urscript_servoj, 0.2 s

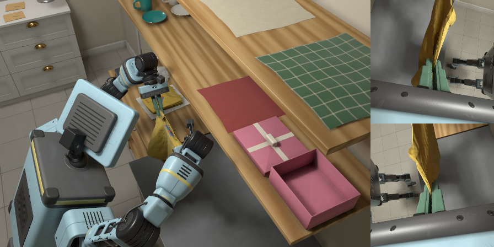R joints 0 143 53 80 -18 84 125, 486 -173 454, 0 57 -82, 100 -1 0, 3. L joints 135 22 -49 78 113 -105 -19, 487 67 455, -1 -58 -81, -100 2 0, 5. Torso joints 365. Base. Camera 157 -948 1449, 28 65 -71, 91 -42 -2
servoj([0.0059, 2.4979, 0.9252, 1.3938, -0.3133, 1.4618, 2.1852]) # right
rq_move(249) # right
servoj([2.3517, 0.3921, -0.8606, 1.3583, 1.9749, -1.8261, -0.3302]) # left
rq_move(243) # left
set_torso([0.365])
set_base([0.000, 0.000, 0.0000])

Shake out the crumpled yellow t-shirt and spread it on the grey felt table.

servoj([0.0057, 2.4987, 0.9250, 1.3925, -0.3138, 1.4633, 2.1844]) # right
rq_move(254) # right
servoj([2.3520, 0.3875, -0.8623, 1.3555, 1.9721, -1.8251, -0.3305]) # left
rq_move(239) # left
